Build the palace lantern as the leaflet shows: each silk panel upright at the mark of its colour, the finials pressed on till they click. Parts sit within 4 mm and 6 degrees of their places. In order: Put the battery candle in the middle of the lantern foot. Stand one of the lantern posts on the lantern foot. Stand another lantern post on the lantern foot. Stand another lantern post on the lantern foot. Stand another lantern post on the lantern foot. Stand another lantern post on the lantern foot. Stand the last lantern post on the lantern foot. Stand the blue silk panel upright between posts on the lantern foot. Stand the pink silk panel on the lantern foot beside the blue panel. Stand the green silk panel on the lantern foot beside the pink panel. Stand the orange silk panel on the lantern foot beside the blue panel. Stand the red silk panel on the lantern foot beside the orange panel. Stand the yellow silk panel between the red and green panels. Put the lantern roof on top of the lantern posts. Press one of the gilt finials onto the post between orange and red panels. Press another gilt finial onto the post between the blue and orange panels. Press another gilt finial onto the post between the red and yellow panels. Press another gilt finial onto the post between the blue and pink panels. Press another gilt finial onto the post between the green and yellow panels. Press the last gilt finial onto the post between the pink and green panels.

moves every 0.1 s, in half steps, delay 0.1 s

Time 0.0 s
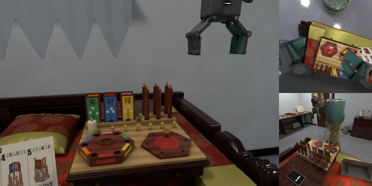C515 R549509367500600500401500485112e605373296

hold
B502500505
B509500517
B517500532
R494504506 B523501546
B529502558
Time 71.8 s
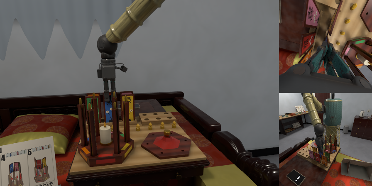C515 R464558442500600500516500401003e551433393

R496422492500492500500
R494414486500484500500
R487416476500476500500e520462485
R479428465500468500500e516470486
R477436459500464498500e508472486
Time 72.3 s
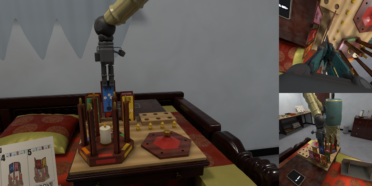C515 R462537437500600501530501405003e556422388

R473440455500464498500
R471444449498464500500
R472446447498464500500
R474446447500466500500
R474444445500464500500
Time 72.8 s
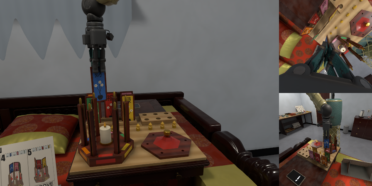C515 R455521424500600501561501421003e557414384

R476444445498464500500
R480446445498464500500
R484446444500464500500e510480488
R490448442500466500500
R504450438498466500500
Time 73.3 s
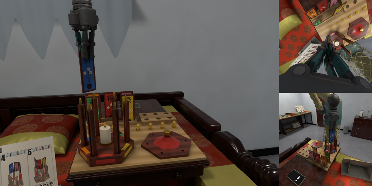C515 R450506408500600501584501446003e560407380

R514460438498468500500
R515488454500480500500
R509514474500492500500
R502518490498498498500
R500508498
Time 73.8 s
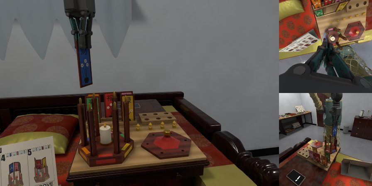C515 R452502397500600501593501464003e564404378

hold
hold
hold
hold
hold
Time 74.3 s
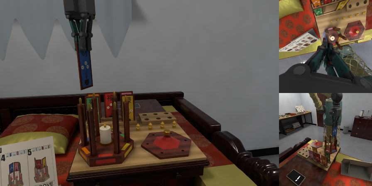C515 R453502397500600500593500464003e564404378

hold
R498518498
R496536498
R498546500
R500542500e496518514
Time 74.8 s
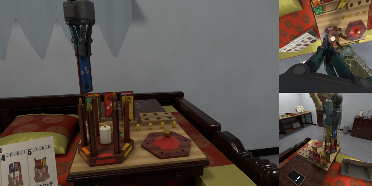C515 R452509396501600500593500464003e562406379

R500530500
R500520500
R500514498
R500510498
R500506500
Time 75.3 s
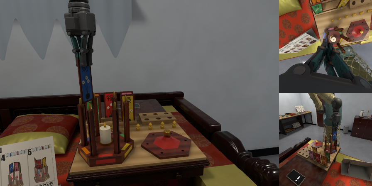C515 R452515396500600500593500464003e561408381

hold
hold
hold
R500522498
R500548498
R500570500500498502500
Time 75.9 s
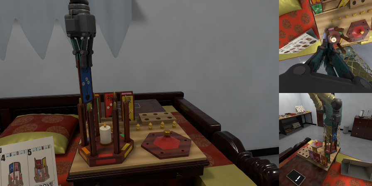C515 R452519396500600500593500464003e559410382

R500578500
R502578500e479534517
R500578500e477536517
R500578500e476536513
R500574498e476534511
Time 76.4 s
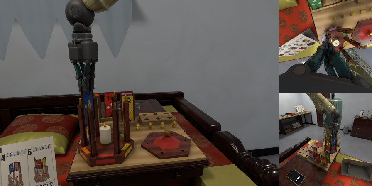C515 R452540396500600500594500465003e553420386

R500554498e482526509
R500534500e488518506
R500516500e494508502
Re498502500
hold
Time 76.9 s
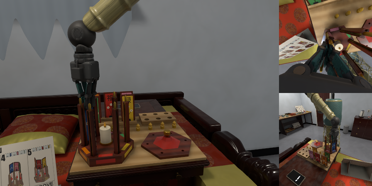C515 R452551396499600500594501465003e550424387

hold
R500500500500500500518
hold
hold
R500500498
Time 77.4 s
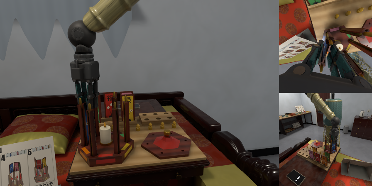C515 R452551396499600500594501465024e550424387

hold
hold
hold
R500476500
R502448502500502500500
R506426510500506500500
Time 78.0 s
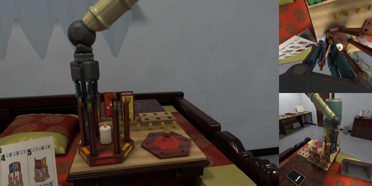C515 R452548397499600500593501464024e552421386

R513420524500514500500e534468493
R523444547500524500500e534480501
R530478565500532500500e528494507
R534506571498536498500
R534516569500536498500
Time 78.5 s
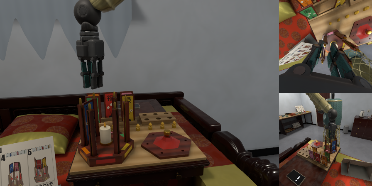C515 R458534408499600500584501446024e560417387

R534520571500536500500
R534520569500536500500
R534520571502536500500
R534520569502536500500
R532520567500536500500e510522516
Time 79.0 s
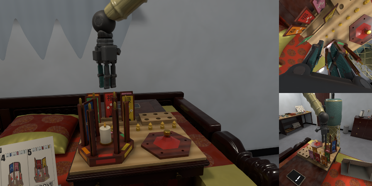C515 R467540428500600500560500420024e563421390

R534520569500536500500e510524516
R536522571502536500500e508522514
R534520569502536500500
R532518567500534500500
R532520567500532498500
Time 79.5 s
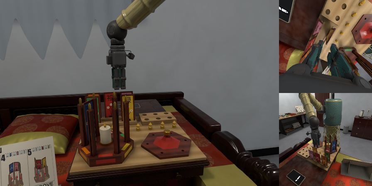C515 R476546448499600500529500404024e565428395

R528518557502522500500
R521512541502510500500
R511504520
hold
hold
